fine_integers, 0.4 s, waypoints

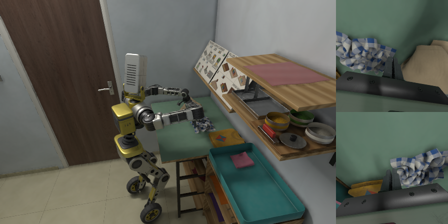R 477 -136 866, 22 -9 -97, 35 94 0, 4. L 565 62 866, 22 -9 -97, 36 93 0, 3. Base. Camera -337 -1175 1826, 40 75 -53, 86 -50 -5
47663,-13629,86608,5192,28582,-672,380,56542,6233,86579,5246,28545,-641,293,0,0,0

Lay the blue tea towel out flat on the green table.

47907,-13247,86265,5172,28560,-630,690,56657,6156,86311,5239,28521,-654,646,-10,1,-1
